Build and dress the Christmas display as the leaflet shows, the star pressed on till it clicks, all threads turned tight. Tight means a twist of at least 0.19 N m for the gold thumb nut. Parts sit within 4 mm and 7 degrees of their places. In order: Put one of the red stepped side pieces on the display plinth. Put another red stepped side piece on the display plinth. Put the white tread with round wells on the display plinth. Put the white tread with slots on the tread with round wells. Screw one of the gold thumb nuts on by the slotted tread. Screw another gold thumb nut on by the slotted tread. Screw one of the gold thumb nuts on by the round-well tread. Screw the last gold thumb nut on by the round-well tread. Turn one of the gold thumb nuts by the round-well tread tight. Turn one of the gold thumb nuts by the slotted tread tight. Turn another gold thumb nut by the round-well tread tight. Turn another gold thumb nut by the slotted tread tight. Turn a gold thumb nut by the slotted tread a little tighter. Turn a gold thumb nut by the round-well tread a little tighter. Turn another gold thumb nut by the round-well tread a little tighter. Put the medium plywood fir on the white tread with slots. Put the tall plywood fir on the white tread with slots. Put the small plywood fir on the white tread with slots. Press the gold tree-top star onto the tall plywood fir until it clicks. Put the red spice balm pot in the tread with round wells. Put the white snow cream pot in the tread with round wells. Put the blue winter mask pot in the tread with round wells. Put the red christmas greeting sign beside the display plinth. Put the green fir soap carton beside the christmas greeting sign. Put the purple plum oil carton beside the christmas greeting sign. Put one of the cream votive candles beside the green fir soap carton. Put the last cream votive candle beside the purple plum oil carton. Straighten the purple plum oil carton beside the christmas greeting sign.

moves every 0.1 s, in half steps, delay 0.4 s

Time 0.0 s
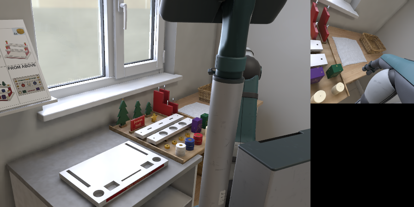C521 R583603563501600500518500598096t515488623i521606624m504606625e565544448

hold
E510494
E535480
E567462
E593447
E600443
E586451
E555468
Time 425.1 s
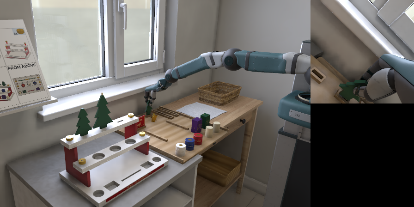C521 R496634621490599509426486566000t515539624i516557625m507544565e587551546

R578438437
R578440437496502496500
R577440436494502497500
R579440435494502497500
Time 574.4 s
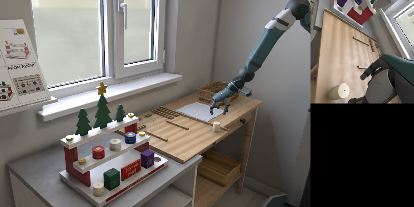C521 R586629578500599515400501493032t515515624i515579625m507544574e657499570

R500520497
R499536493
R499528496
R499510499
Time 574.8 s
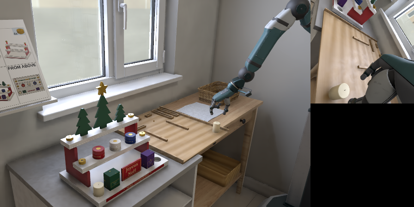C521 R586629578500599515400501493032t515515624i515579625m507544574e657499570

hold
hold
R501522499
R501546499
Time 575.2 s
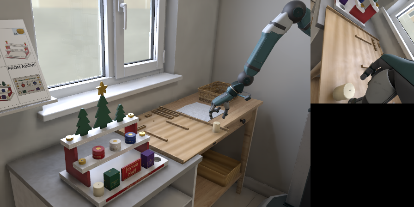C521 R585634577500599515400501492032t515515624i515579625m507544574e654503570

R500552497
R500544497
R501526499
R500508500
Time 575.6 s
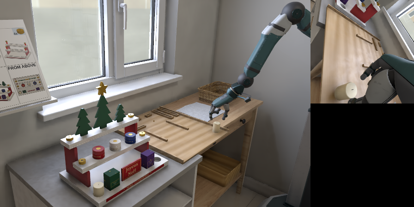C521 R586638577500599515400501492032t515515624i515579625m507544574e653504570

hold
R500500500500500500500t500505500i500495500
hold
Rt500505500i500495500
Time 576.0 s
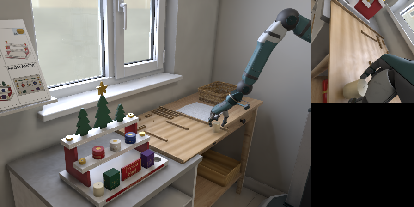C521 R586645576500599515400501492032t515515624i515579625m507544574e649512570

Rt500504500i500495500
Rt500504500i500495500
Ri500496500
Rt500504500i500495500
Rt501500500i500499500
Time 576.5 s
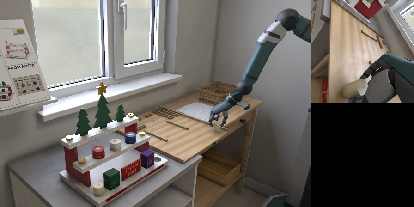C521 R586646576500599515400501492025t515520624i515574625m507544574e649512570

Rt501504499i501495499m500500499
Rt501509498i502491498m500500497
Rt501511498i502489498
Rt500511498m500500497
Rt500512498i501489498m500500497
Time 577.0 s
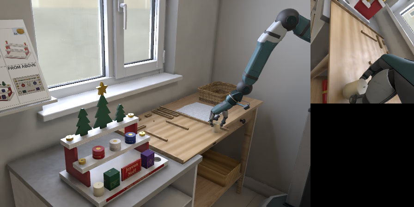C521 R586645576500599515400501492020t515522624i515571625m507544574e649512570

Ri501488497m500500497
Rt501512498m500500497
R500496500t501513497i501487497m500500497
R500480500m500500497
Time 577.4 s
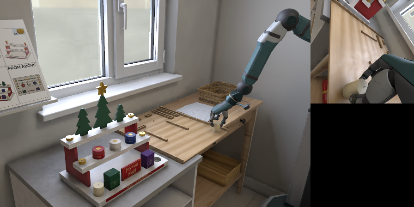C521 R586645576500599515400501492018t515523624i516569625m507544571e649512570

R501460499m500500497
R506438494501498499500
R511422492501496499500m500501498
R516410487501496499500
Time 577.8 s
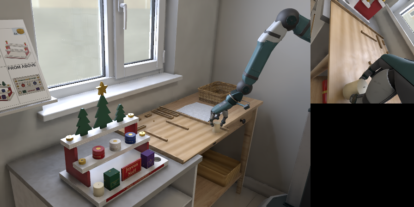C521 R586645576500599515400501492018t515524624i515569625m507544567e649511570

R517410486500496497500
R513444490
R504482496500498497500
hold
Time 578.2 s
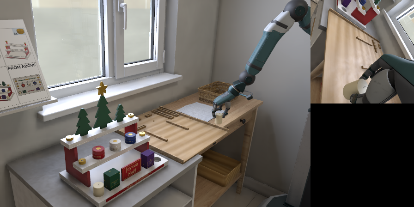C521 R587630575500599516400502490018t515524624i515569625m507545564e655501569

hold
R500498500
B504500500
B513500500
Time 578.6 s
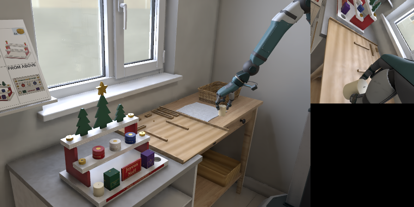C521 R589620573501599516401503489018t515524624i515569625m507545563e663492567

B522500500
B531500500
B539500500
B546500501
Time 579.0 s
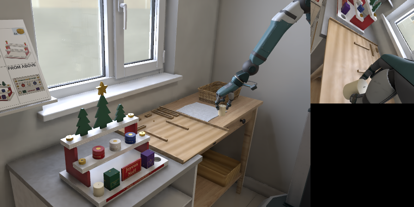C521 R589620573501599516401503489018t515524624i515569625m507545563e663492567

B552500501
B558500500
B562500500
B566500501
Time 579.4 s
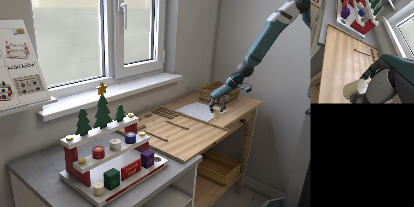C521 R578620562501599516401503489018t515524624i515569625m507545563e654492558

B568500501
B569500500
B568500500
B567500501
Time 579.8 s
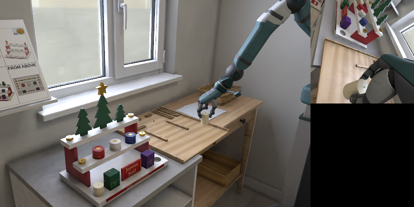C521 R560620543502599516401503488018t515524624i515569625m507545563e636492540

B564500501
B561500501
B555500500
B549500500
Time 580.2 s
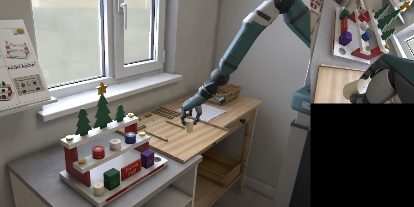C521 R539620522502599516401504488018t515524624i515569625m507545563e615492518

B542500500
B535500500
B526500500
B517500500
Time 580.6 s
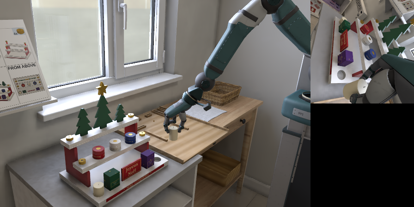C521 R520621503502599516401504488018t515524624i515569625m507545563e596492499

B508500500
hold
hold
hold
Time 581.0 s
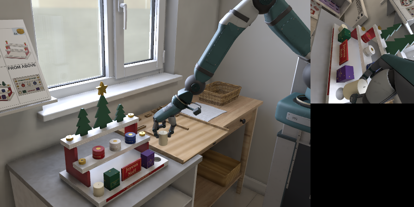C521 R510621493502599516401504488018t515524624i515569625m507545563e584492487

hold
R504548504501500504500
R506592511501500507500
R491590520503502506500
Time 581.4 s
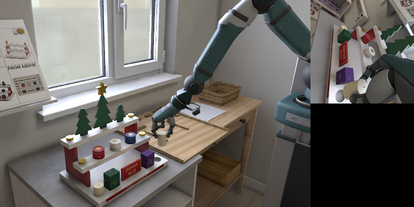C521 R510620492502599516401503488018t515524624i515569625m507545563e584492487

R477562525501504504500t502512498m500500499
R481536521
R490520513
R494510506
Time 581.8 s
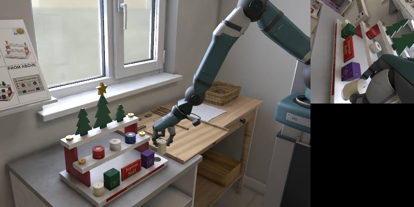C521 R509635495498598517401500489018t515524624i515569625m507545563e576502489

hold
hold
hold
R499500501500500500500
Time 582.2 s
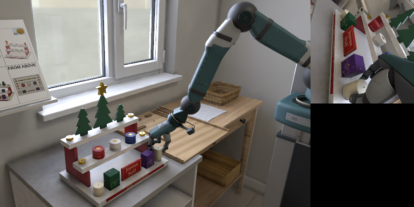C521 R506641498498598518400500490019t516524625i515569625m507545562e572508490

R497502503500500497500
R497504503
R499506501
R500510500
R501510499
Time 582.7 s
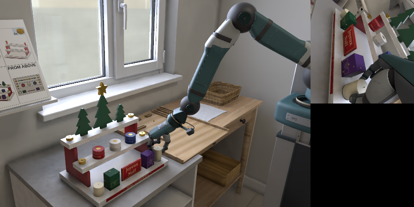C521 R506641498498598518400500490019t516524625i515569625m507545562e572508490

hold
Rt501513497
hold
hold
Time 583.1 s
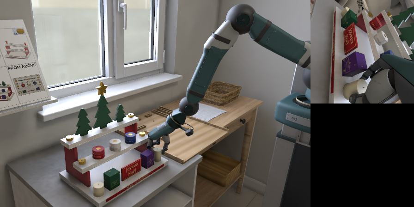C521 R506642498499598518400501490019t516523625i515569625m507545562e571509491

R500506500
R500510500
R500512500
R500512500
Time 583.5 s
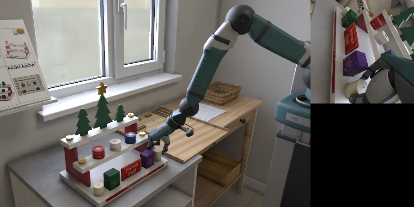C521 R506643498499598518400501490019t516524625i515569625m507545562e571510491

hold
hold
hold
Rt500507499i501494499
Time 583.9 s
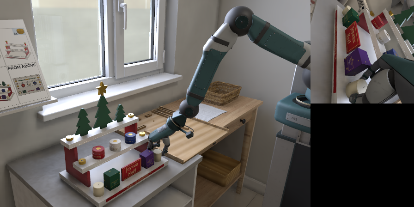C521 R506645498499598518400500490018t516524625i515569625m507545562e570511491

Rt500499500i500499500
Rt500498500i500502500
Rt500496500i500504500
Rt500493500i500508500m500499503
Rt500494500i501509500m500498507
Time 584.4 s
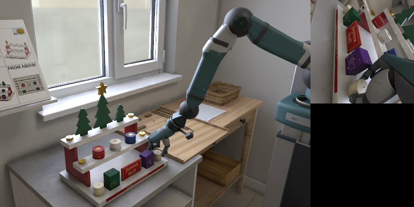C521 R506645498499598518400500490019t516524625i515569625m507545562e570512491

Rt500497500i501509500m500499509
R496500501
Ri502507499m500500505
Ri502507499
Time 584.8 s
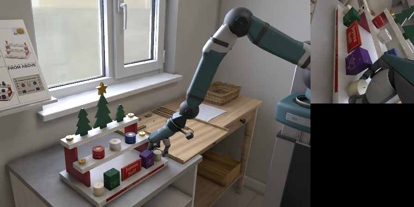C521 R507645498499598517400500490026t515518625i514573626m507544564e570512491

hold
Ri501509500
R493484501
R493460501i501509500
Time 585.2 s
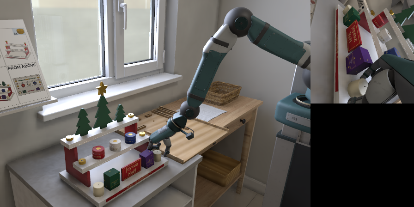C521 R507646498499598517400500491028t515516625i515575625m507543572e570512491

R503438486t500489500i502520499
R527430462497498497500t500488500i502520499
R546430441493498499500i502518498
R556434426492496500500i501509499
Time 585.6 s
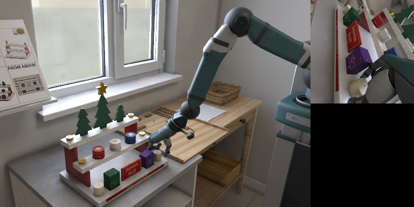C521 R507645498499599517400500491029t515516625i515576625m507543574e570511491

R562436417492496497500i499495501
R563436416490496496500i499490502
R565436414489494497500i499491501
R563436413489494497500
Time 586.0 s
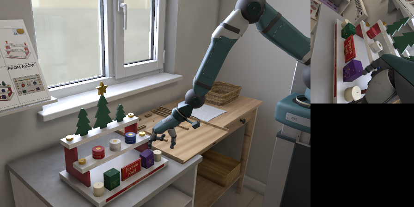C521 R513629489498599514401500489051t515505625i517599624m507543574e581495484

R563436413490492496500i499498500
R565436412490492496500
R552450430492494497500
R526476464
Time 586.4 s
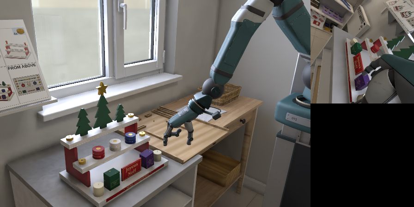C521 R527615471499600506401500486048t515504625i516590625m507543574e596482477

hold
R500500494500500497500
R501500496
R500500497500500500500
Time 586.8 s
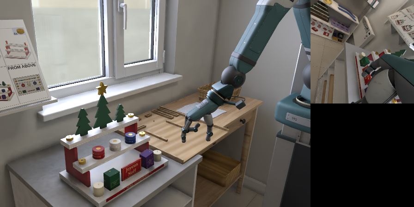C521 R538604457500600500402500481047t515504625i515589625m507543574e609475474

R483512514494512503500t500511500i500488500
R454530542483536505500
R436544560474550508500t500510500i500490500
R429548567473552510500t500502500
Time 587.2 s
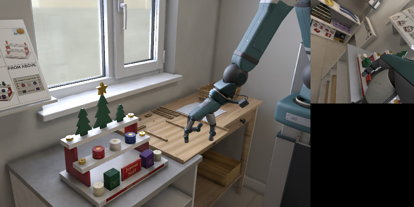C521 R539603455502600500402502481047t515504625i515589625m507543574e610475474

R430548569472550511500t500502500
R431550570472550514500t500498500i500499500
R430550571472548514500t500503499i501495499
R430550571472546514500t500500499i500499500
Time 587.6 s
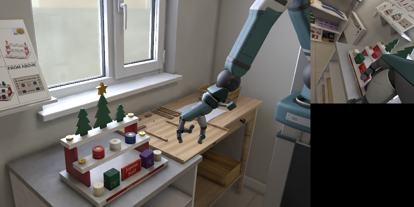C521 R530609462497599489400497503032t515514625i515578625m507543574e600479476

R431550570472544517500t500502500i500501500
R431550570470542518500
R447540555477532514500
R476518529490516507500
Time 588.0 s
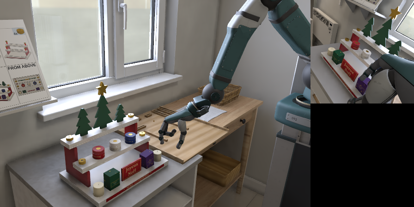C521 R512621477479593469410495544028t515516624i515574625m507543574e581495483

hold
hold
hold
R490522501499500501500
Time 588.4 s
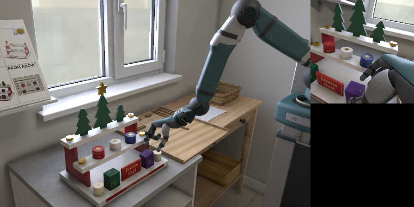C521 R500629487463584461424497565028t515516624i515576625m507543574e573505488

R482540498
R483546497499500501500
R492540497
R499522499499500501500
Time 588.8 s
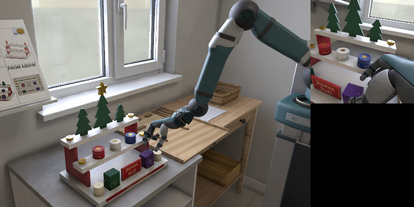C521 R499630489461583461426496567028t515517625i515576625m507543574e573506489

R501506499
hold
Rt500505500i500495500
hold
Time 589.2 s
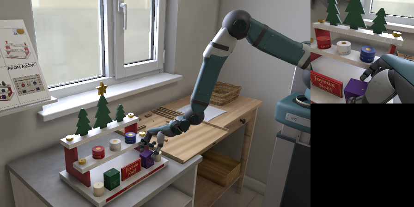C521 R496639488460582460426497567028t515517625i515576625m507543574e568514489

Rt500505500
Rt500505500i500496500
Ri500496500
Rt500505500i500496500
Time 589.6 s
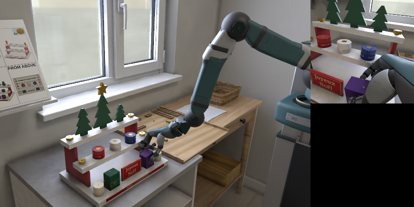C521 R496639488460582460426496567027t516517625i515575625m507543574e568515489

Rt500503499
Rt500508498i501493498m500500498
Rt501512497i502488497m500500497
Rt501513497i502487497m500500497
